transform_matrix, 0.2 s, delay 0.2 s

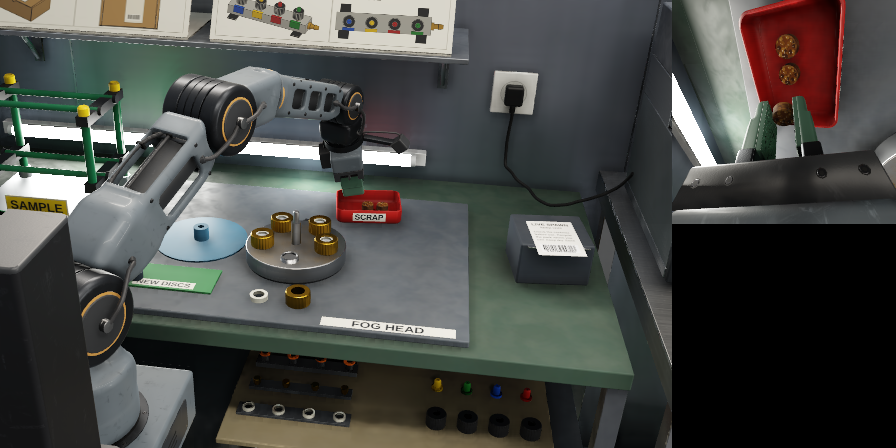R 674 -263 73, 32 -14 -94, -94 -16 -30, 21. Base. Camera -670 -404 698, 88 11 -47, 14 -99 3
matrix: 0.114 -0.941 0.319 0.674 -0.977 -0.164 -0.135 -0.263 0.180 -0.296 -0.938 0.073; gripper: 0.021
base: 0.000 0.000 0.000

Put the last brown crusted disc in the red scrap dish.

matrix: 0.114 -0.941 0.318 0.675 -0.977 -0.164 -0.135 -0.264 0.179 -0.296 -0.938 0.048; gripper: 0.015
